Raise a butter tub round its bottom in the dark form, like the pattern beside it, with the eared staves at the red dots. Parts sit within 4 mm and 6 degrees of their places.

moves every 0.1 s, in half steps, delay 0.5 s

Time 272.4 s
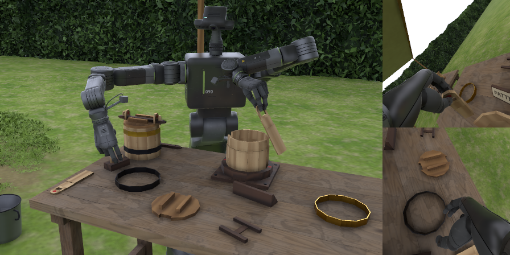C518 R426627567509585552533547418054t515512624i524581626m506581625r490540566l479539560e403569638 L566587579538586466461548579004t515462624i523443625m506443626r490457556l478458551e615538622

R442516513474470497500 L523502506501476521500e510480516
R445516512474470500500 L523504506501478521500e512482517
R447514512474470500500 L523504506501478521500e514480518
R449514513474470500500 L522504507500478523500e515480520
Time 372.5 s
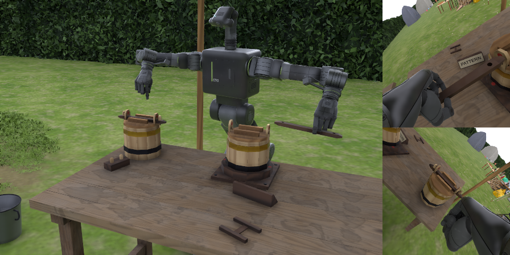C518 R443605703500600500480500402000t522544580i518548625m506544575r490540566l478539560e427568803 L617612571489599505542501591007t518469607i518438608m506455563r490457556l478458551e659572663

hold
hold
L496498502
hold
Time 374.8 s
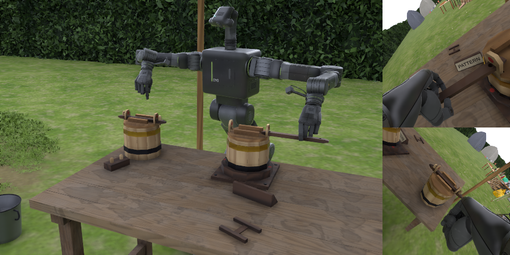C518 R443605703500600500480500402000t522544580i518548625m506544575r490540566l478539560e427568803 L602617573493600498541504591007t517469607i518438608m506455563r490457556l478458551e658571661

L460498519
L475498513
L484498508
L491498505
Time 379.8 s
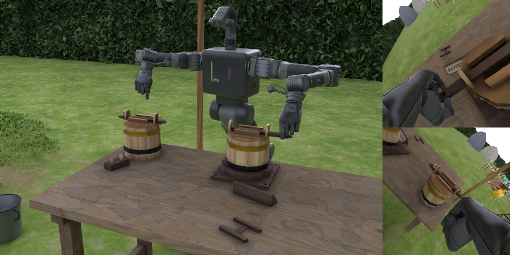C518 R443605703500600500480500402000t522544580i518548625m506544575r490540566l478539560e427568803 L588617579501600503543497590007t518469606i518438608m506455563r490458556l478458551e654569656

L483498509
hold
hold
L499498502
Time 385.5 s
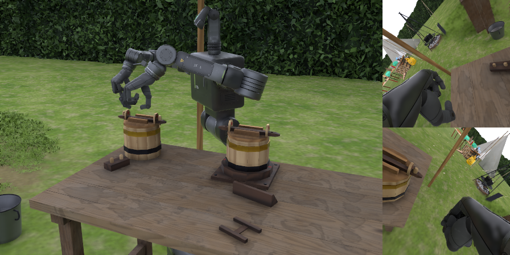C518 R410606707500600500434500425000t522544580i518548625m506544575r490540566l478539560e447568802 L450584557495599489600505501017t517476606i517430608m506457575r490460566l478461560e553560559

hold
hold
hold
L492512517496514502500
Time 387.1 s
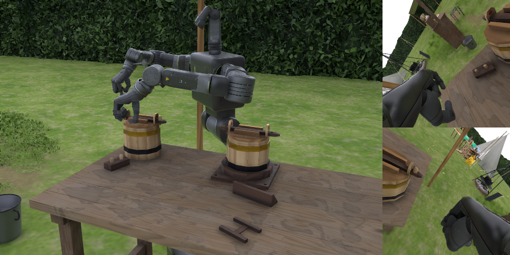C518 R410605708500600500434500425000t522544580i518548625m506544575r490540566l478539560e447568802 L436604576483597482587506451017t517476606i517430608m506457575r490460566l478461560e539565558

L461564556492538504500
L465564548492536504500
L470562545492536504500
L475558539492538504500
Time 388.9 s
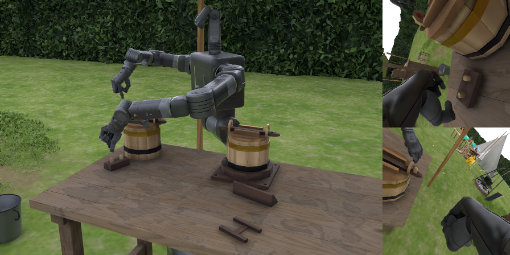C518 R410606708500600500434500425000t522544580i518548625m506544575r490540566l478539560e447568802 L414640603466593485535498406017t517476606i517430608m506457575r490460566l478461560e509579567

L500566500499502502500
L501568498
L501544498t500497500i500503500
L503524500500500500500t500495500i500505500
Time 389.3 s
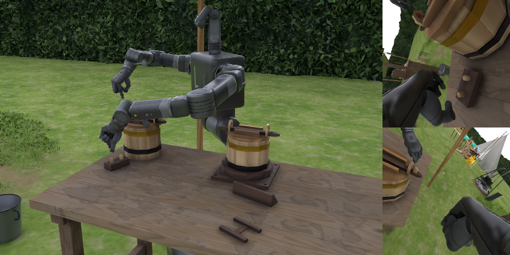C518 R410606708500600500434500425000t522544580i518548625m506544575r490540566l478539560e447568802 L414640603466593485535498406017t517476606i517430608m506457575r490460566l478461560e509579567

L503512500
Li500505500
Li500505500
Lt500499500i500505500
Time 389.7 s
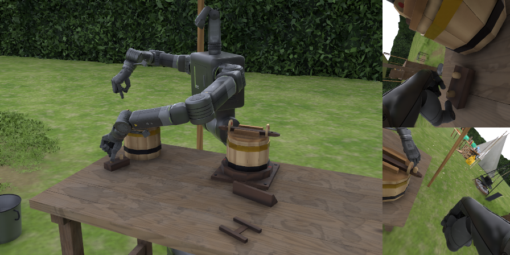C518 R410606708500600500434500425000t522544580i518548625m506544575r490540566l478539560e447568802 L414651603465593485534497406017t517476606i517430608m506457575r490460566l478461560e509585568

Lt500498500i500505500
Lt500497500i500505500
Lt500496500i500501500
Lt500500499i500501499
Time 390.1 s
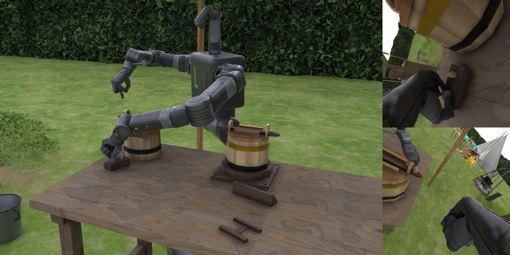C518 R410606708500600500434500425000t522544580i518548625m506544575r490540566l478539560e447568802 L414654603465593485534497406009t517471606i518436608m506457575r490460566l478461560e508587569

L503494500t501498499i501503498m500500498r500500498l501500499
L502480501t501496498i501506497m500500497r500500497l501500497
L502464501m500500497r500500497e499478494
L503452500t500495498i501506498m500500497r500500497l501500497e501470493
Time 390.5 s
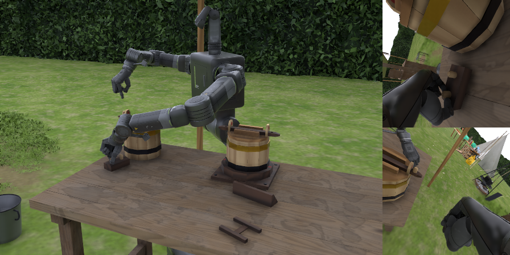C518 R410606708500600500434500425000t522544580i518548625m506544575r490540566l478539560e447568802 L414654603465593485534497406005t517469606i518441608m506457575r490460566l478461560e508587569

L503450500m500500497r500500497l501499497
L502464501m500500497r500500497
Lm500500497r500500497l500500498
Li501506497m500500497r500499497l500500498
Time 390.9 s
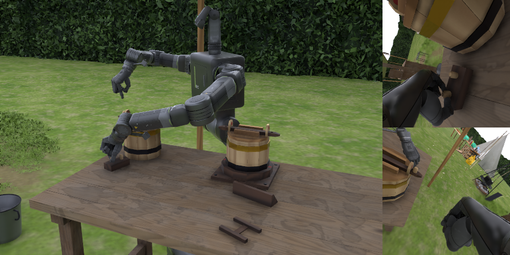C518 R410606708500600500434500425000t522544580i518548625m506544575r490540566l478539560e447568802 L414650603465593485534497406003t518467606i518442607m506457572r490460564l479461557e508585568

hold
Lm500500497r500499498l500499498
R502492507500496500500 L521492496503504505500
R500482516497490500500 L554482489509512517500m500499498r500499498
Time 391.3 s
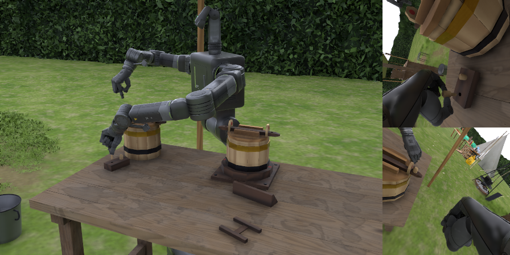C518 R410606708500600500434500425000t522544580i518548625m506544575r490540566l478539560e447568802 L414644603466593485534497406002t517467606i519442608m506457568r490460560l479460554e509581567

R500474526497488500500 L589478484513518525500
R501468531497486500500 L609480481514520524500m500499498l500499499
R497468536498486499500 L616484482514520521500r499499499
R490474538500486500500 L613486482512520514500e618494483
R485482539500486500500 L613486482510518510500e613478489
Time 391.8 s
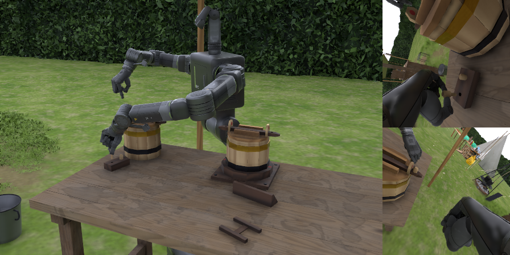C518 R410605709500600500435500424000t522544580i518548625m506544575r490540566l478539560e447568802 L415643603464592486533498406002t517467606i518442608m506456565r490459558l479459552e510582566

R482490536502486501500 L613482482508518509500
R484496530503486500500 L615480483506516505500
R491498521503490500500 L612476484506516502500
R494498511502494501500 L612472484504518501500
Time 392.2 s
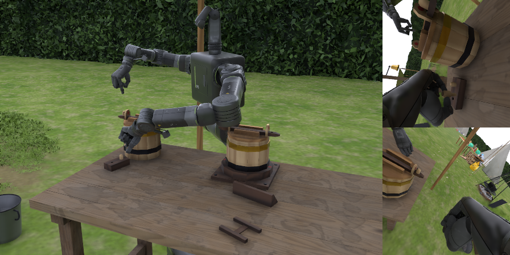C518 R409599716500600498443499418000t522544580i518548625m506544575r490540566l478539560e453567807 L438639600447585501518513402003t517467606i518442608m506455562r490458556l478458551e541584559

R496500505 L608468486503518500500
R499500502 L605462486501516498500
L604456485500516497500
L604452485498518496500
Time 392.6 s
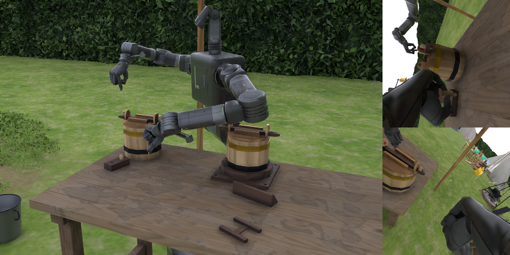C518 R406597722500600499451499413000t522544580i518548625m506544575r490540566l478539560e455568809 L458635597443581510507518402003t517467606i518442608m506455562r490458556l478458551e558579559

L600448487495518493500
L597442487492520491500e563464542
L594438487490520490500
L591436488487522487500
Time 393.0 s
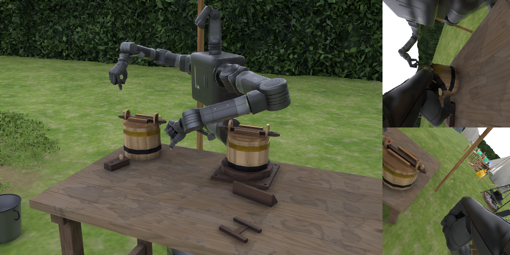C518 R405597724499600500453500412000t522544580i518548625m506544575r490540566l478539560e456568809 L481629595444581518496519402003t517467606i518442608m506455562r490458556l478458551e576569563

L590434489484524485500
L581438490480524484500
L570446492475524483500
L551462494478518486500
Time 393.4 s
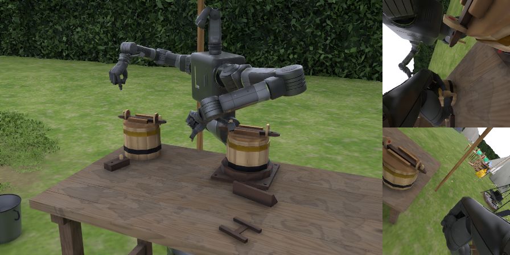C518 R405597724499600500453500412000t522544580i518548625m506544575r490540566l478539560e456568809 L505617592450584522482515403003t517467606i518442608m506455562r490458556l478458551e594557574

L522482494489510491500
hold
L497500498
hold
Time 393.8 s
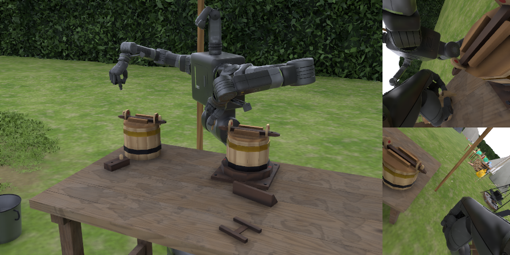C518 R406597724499600500453500412000t522544580i518548625m506544575r490540566l478539560e455568809 L521605590459589519470506405003t517467606i518442608m506455562r490458556l478458551e601553581

hold
hold
R496500499 L497500500
R493500499 L494500501
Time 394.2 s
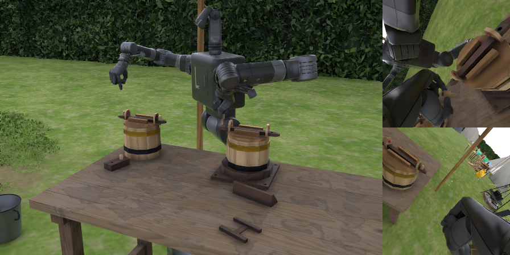C518 R406597724499600500453500412000t522544580i518548625m506544575r490540566l478539560e455568809 L528601590467593513462499408003t517467606i518442608m506455562r490458556l478458551e603551584

hold
hold
hold
B499499500
B494493499
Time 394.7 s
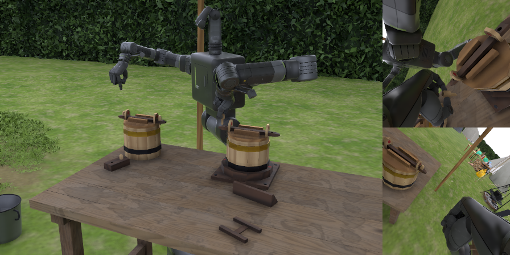C518 R405597724499600500453500412000t522544580i518548625m506544575r490540566l478539560e455568809 L528601590467593513462500408003t517467606i518442608m506455562r490458556l478458551e603551584

R499500502 B485483498
B478475497
L503494512497500500500 B476473497
B482480498
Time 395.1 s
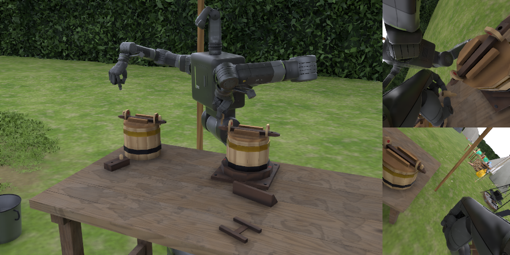C518 R405597724499600500453500412000t522544580i518548625m506544575r490540566l478539560e455568809 L528601590467593513462500408003t517467606i518442608m506455562r490458556l478458551e603551584

hold
hold
hold
L496502492
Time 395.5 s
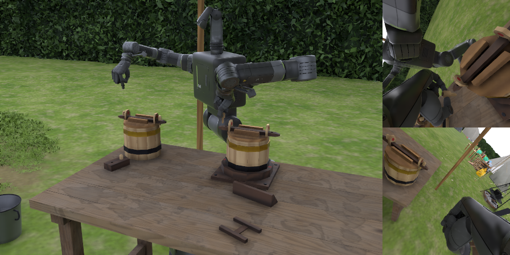C518 R409598737500600500452500412000t522544580i518548625m506544575r490540566l478539560e461568822 L531601602467594513461499408003t517467606i518442608m506455562r490458556l478458551e606551595

hold
hold
hold
hold
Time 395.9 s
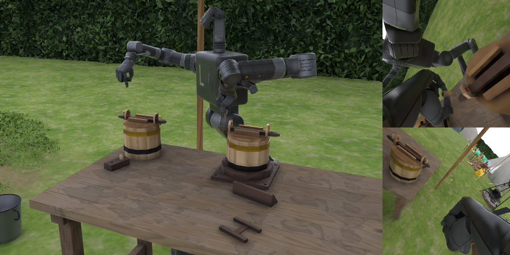C518 R410598738500600500452500412000t522544580i518548625m506544575r490540566l478539560e460568823 L532601603467594513461500408003t517467606i518442608m506455562r490458556l478458551e606551597

hold
hold
L508512493
L515524491501500498500
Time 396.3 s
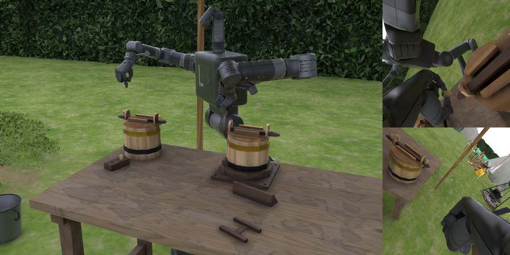C518 R410597740499600500452499412000t522544580i518548625m506544575r490540566l478539560e461568824 L532601604467594513461499408003t517467606i518442608m506455562r490458556l478458551e607551597

L511524493
L502518497
L498514499
L496512499
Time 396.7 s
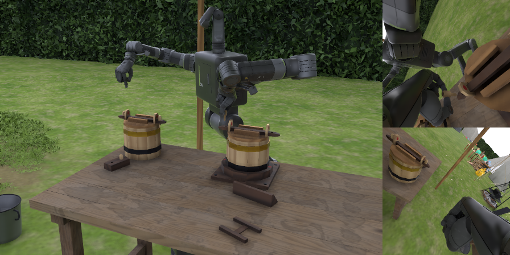C518 R410597739499600500452500412000t522544580i518548625m506544575r490540566l478539560e461568824 L533602603467594513461499408003t517467606i518442608m506455562r490458556l478458551e607551598

L497512500
L497514500
L498520499
L498524499
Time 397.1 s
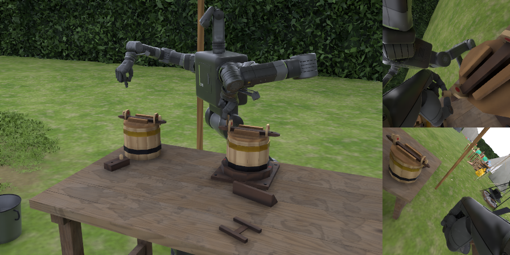C518 R410597739499600500452500412000t522544580i518548625m506544575r490540566l478539560e461568824 L534606603468594514461500408003t517467606i518442608m506455562r490458556l478458551e607551598

L498520499t501498500i501504499r500499500
L498514499i500500501m500500501
L498506499t500499501i500501501m500500502r500500501l501500501
Lt500498500i500502500
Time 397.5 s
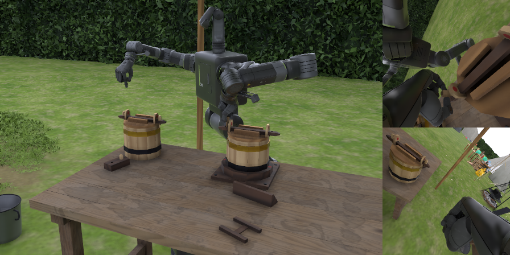C518 R410597739499600500452499412000t522544580i518548625m506544575r490540566l478539560e461568824 L534609603468594513461500408000t517465605i519445606m506455562r490458556l478458551e607551598

Li500502500
Lm500500501r500500501
Lm500501502r500501502l500501502
L500496500m500501503
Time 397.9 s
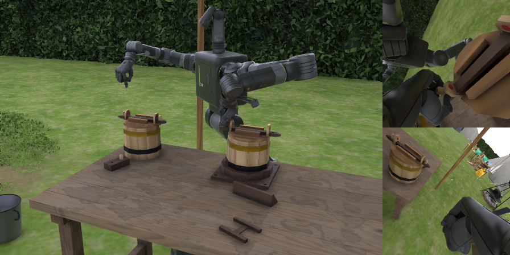C518 R410597739499600500452500412000t522544580i518548625m506544575r490540566l478539560e461568824 L534612603468594514461500408000t518463605i520448606m506455563r490457556l478458551e607551597

L503494500
L504490501r500500501
L504490501i500501500l501500501
L503490500t500498500
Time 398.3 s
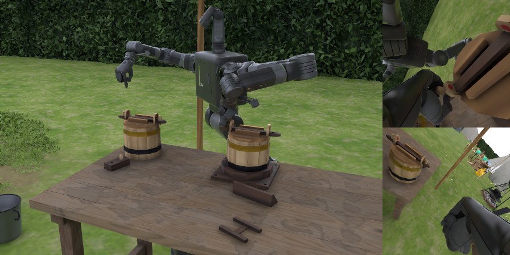C518 R410597739499600500452500412000t522544580i518548625m506544575r490540566l478539560e461568824 L534612603468594514461500408000t518462605i519449607m506456565r490458558l479459552e607551597

L504492498i500502499
L502494497t500497499m500499499r500500499l500500499
L501496498t500497499i500503499m500499498r500500498
Lt500499500i500502500m500500499
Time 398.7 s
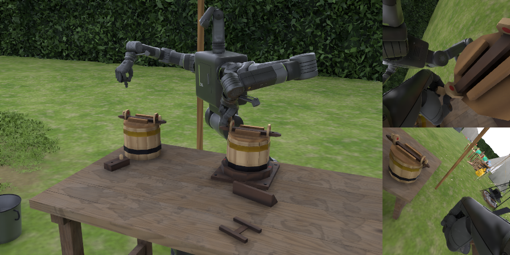C518 R410597739499600500452500412000t522544580i518548625m506544575r490540566l478539560e461568824 L535611603468594514461500408000t518462605i519449607m506456567r490458560l478459554e608551598

Lm500500501r500500501
Lt500498499r500500501l501500501
Lr500500501
L500498500t500499499i500500499m500500502r500500502l500500502
